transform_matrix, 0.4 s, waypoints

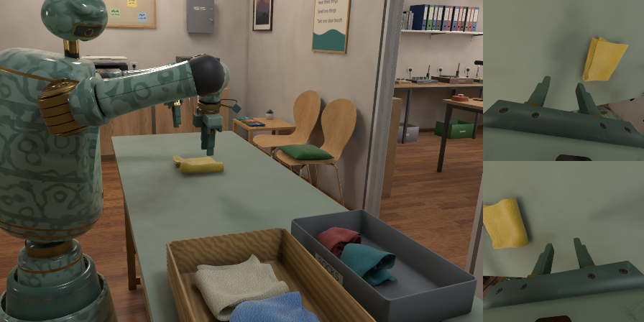R 475 -5 133, 0 15 -99, 10 -98 -15, 40. L 465 438 130, 0 -40 -91, -1 -91 40, 50. Base. Camera 148 -1268 469, 32 91 -28, 95 -32 2
right matrix: 0.995 0.100 0.001 0.475 0.099 -0.984 0.151 -0.005 0.016 -0.151 -0.988 0.133; gripper: 0.040
left matrix: 1.000 -0.008 -0.004 0.465 -0.009 -0.915 -0.404 0.438 -0.001 0.404 -0.915 0.130; gripper: 0.050
base: 0.000 0.000 0.000

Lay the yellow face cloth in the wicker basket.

right matrix: 0.999 -0.048 0.015 0.486 -0.050 -0.972 0.228 0.151 0.004 -0.229 -0.973 0.082
left matrix: 1.000 -0.008 -0.004 0.465 -0.009 -0.914 -0.405 0.438 0.000 0.405 -0.914 0.130
